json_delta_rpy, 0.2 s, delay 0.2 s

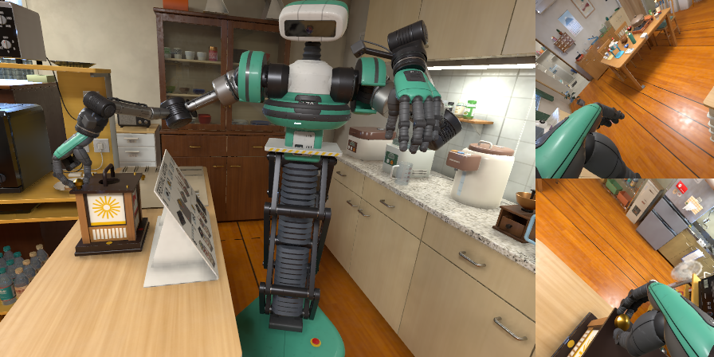R 408 -623 1065, -9 13 -99, 45 -88 -16, 20, tips 15 30 124, 24 64 125, 7 66 125, -10 42 56, -22 42 51. L 534 167 1268, 0 0 -100, -100 0 0, 96, tips 15 12 123, 21 -106 124, 4 -106 125, -13 -107 122, -28 -104 102. Base. Camera 1145 -35 1367, -95 -8 -32, -10 99 6

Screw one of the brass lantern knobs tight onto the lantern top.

{"right": {"position": {"x": -0.8, "y": -0.1, "z": 0.9}, "rotation": {"roll": -0.2, "pitch": 0.0, "yaw": -18.7}, "grip": 0.06}}
